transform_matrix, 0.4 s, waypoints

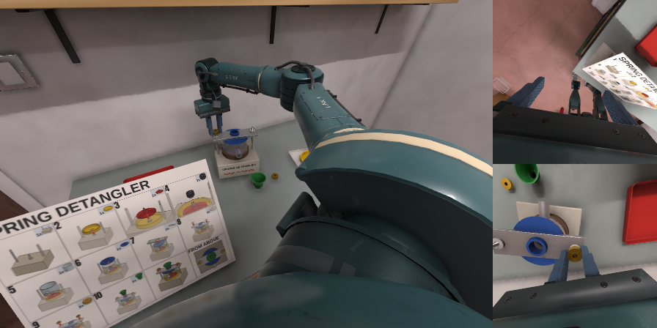R 552 -464 186, 0 1 -100, 32 95 1, 25. L 464 230 390, 0 0 -100, 0 -100 0, 110. Base. Head -51 41. Camera 82 -65 554, 47 -58 -66, -78 -63 0
right matrix: -0.948 0.318 0.003 0.552 0.318 0.948 0.006 -0.464 -0.001 0.006 -1.000 0.186; gripper: 0.025
left matrix: 1.000 0.000 0.000 0.464 0.000 -1.000 0.000 0.230 0.000 0.000 -1.000 0.390; gripper: 0.110
base: 0.000 0.000 0.000
head: -0.893 0.723

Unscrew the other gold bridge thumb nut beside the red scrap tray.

right matrix: -0.918 0.396 0.003 0.552 0.396 0.918 0.006 -0.464 -0.001 0.006 -1.000 0.186; gripper: 0.040
head: -0.890 0.722
